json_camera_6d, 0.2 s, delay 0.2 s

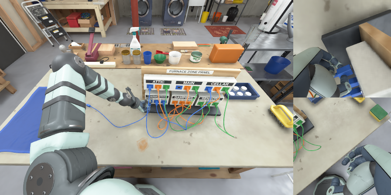R 497 141 312, -78 19 60, 63 25 74, 19, tips 14 17 91, 14 61 92, 5 36 62, -8 34 56. L 29 37 767, 88 -24 40, 7 -78 -62, 1, tips 12 -30 90, 15 -49 94, 5 -38 52, -9 -36 47. Base. Head 31 49. Camera 677, 0 -66 -75
{"right": {"position": [0.497, 0.141, 0.312], "rotation": [0.006, -0.950, 0.312, 0.628, 0.247, 0.738], "gripper": 0.019, "thumb": [0.014, 0.017, 0.091], "index": [0.014, 0.061, 0.092], "middle": [0.005, 0.036, 0.062], "ring": [-0.008, 0.034, 0.056]}, "left": {"position": [0.029, 0.037, 0.767], "rotation": [-0.462, -0.579, 0.672, 0.074, -0.780, -0.621], "gripper": 0.001, "thumb": [0.012, -0.030, 0.090], "index": [0.015, -0.049, 0.094], "middle": [0.005, -0.038, 0.052], "ring": [-0.009, -0.036, 0.047]}, "base": [0.000, 0.000, 0.000], "head": [0.543, 0.852]}

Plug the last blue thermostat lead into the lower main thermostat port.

{"right": {"position": [0.496, 0.140, 0.313], "rotation": [0.006, -0.950, 0.313, 0.628, 0.247, 0.738], "gripper": 0.019, "thumb": [0.014, 0.017, 0.091], "index": [0.014, 0.061, 0.092], "middle": [0.005, 0.036, 0.062], "ring": [-0.008, 0.033, 0.055]}, "left": {"position": [0.026, 0.054, 0.756], "rotation": [-0.450, -0.654, 0.607, 0.074, -0.705, -0.705], "gripper": 0.000, "thumb": [0.017, -0.047, 0.079], "index": [0.020, -0.028, 0.079], "middle": [0.005, -0.038, 0.052], "ring": [-0.009, -0.036, 0.047]}, "base": [0.000, 0.000, 0.000], "head": [0.541, 0.852]}
